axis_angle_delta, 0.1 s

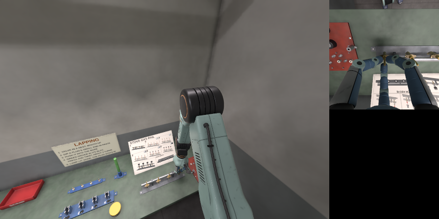R 314 -208 90, 0 0 -100, 76 65 0, 9, tips 0 -12 146, 12 6 146, -11 6 146. Base. Camera 41 152 800, 67 -56 -49, -64 -77 0

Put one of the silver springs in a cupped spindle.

position: 0.0 0.0 0.0; gripper: 1.3; thumb: 0.0 -0.2 0.0; index: 0.1 0.0 0.0; middle: -0.2 0.1 0.0
